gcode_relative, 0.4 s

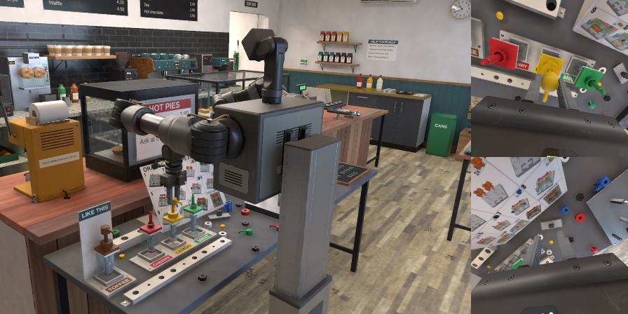R 581 -318 273, 1 1 -100, -42 -91 -1, 32. L 472 51 216, 3 0 -100, 13 -99 1, 31. Base. Camera -676 1013 856, 62 -73 -29, -75 -66 3

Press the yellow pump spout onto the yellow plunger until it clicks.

T2 G91 G1 X-0.6 Y-0.4 Z-1.7 A0.0 B0.0 C0.4 S47.1
